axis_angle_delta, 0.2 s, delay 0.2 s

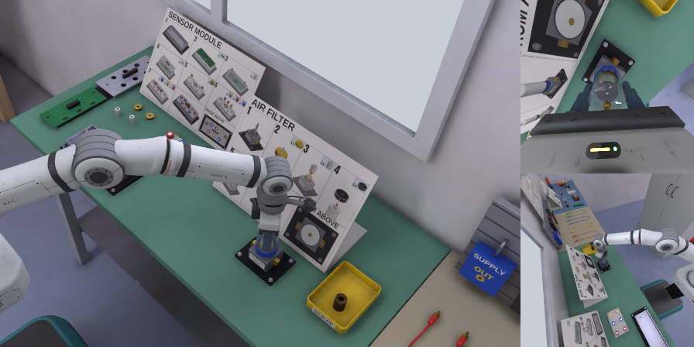R 645 -434 114, -1 1 -100, -76 -65 0, 56. Camera 16 -963 1266, 49 45 -75, 71 -70 5

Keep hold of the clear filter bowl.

position: 0.0 0.0 0.1; rotation: 0.00 0.00 -1.00 6.0; gripper: 4.6
